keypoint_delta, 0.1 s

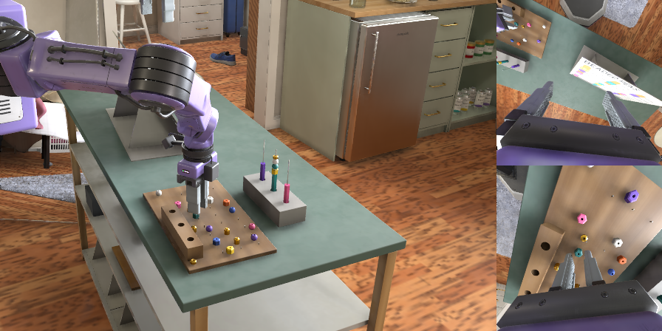R -91 676 1138, 0 100 0, 45 0 89, 22. L -221 319 1484, 0 100 1, -63 0 77, 94. Base. Camera 721, 2 45 89, 100 -4 0

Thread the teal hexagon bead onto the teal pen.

R500515499501500501501499501 L500500500500501500500501500 B500500500
